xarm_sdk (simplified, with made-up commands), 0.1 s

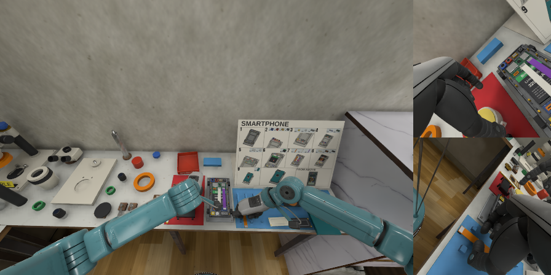R 350 -139 11, 1 0 -100, -1 100 0, 6, tips 18 32 106, 18 62 108, 6 43 74. L 415 45 74, 1 0 -100, -100 2 -1, 48, tips 15 -4 125, 15 -90 126, 6 -44 74. Base. Camera 130 2 646, 72 2 -70, 3 -100 0
right.set_servo_cartesian([350.4, -138.6, 11.5, -179.8, 0.4, -179.6])
right.set_gripper_position(54)
right.move_thumb(17.8, 31.8, 106.4)
right.move_index(18.1, 62.3, 108.1)
right.move_middle(5.8, 43.5, 73.6)
left.set_servo_cartesian([414.8, 44.5, 73.6, -179.2, 0.2, -91.3])
left.set_gripper_position(427)
left.move_thumb(15.3, -3.6, 124.6)
left.move_index(15.1, -90.2, 125.7)
left.move_middle(6.2, -43.6, 73.8)
base.move(0.0, 0.0, 0.0)

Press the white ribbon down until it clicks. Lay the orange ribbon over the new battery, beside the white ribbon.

right.set_servo_cartesian([351.2, -138.1, 9.7, -179.8, 0.3, -179.6])
right.set_gripper_position(51)
right.move_thumb(17.8, 32.0, 106.7)
right.move_index(18.1, 62.1, 108.1)
right.move_middle(5.7, 43.6, 73.9)
left.set_servo_cartesian([413.9, -8.7, 69.4, -179.2, 0.2, -92.3])
left.set_gripper_position(431)
left.move_thumb(15.2, -3.3, 124.6)
left.move_index(15.1, -90.4, 125.7)
left.move_middle(6.2, -43.6, 74.0)
base.move(-0.1, 0.0, 0.0)
